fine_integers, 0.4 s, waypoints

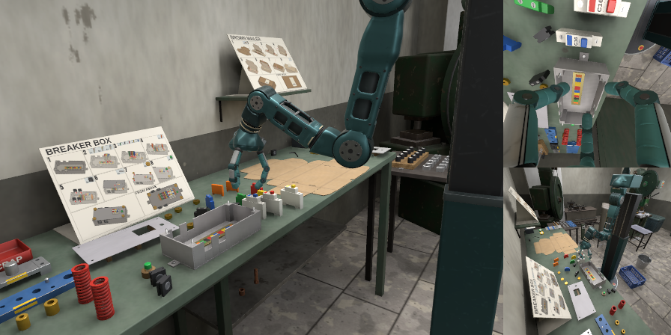R 433 67 136, -1 26 -97, -88 47 13, 64, tips 0 -40 153, 35 20 153, -35 20 153. Base. Camera -82 819 433, 52 -81 -27, -85 -53 -6
43319,6744,13566,-15228,25795,3432,6352,0,-3996,15270,3473,2005,15255,-3474,2006,15254,0,0,0

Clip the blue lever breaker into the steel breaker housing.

43279,6835,13561,-15229,25795,3410,6411,0,-4022,15275,3459,1986,15289,-3461,1987,15289,803,-30,-744
